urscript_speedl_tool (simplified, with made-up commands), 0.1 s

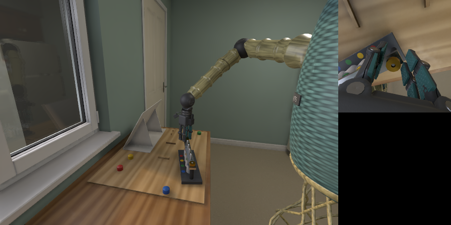R 104 437 949, -2 100 1, 71 0 71, 41. Base. Camera 563, 0 28 96, 100 -1 0

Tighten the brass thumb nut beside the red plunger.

speedl(in_tool([-0.002, 0.001, -0.054, -0.01, 0.00, 0.08]), a=5)
rq_move(161)
set_base([0.000, 0.000, 0.00])
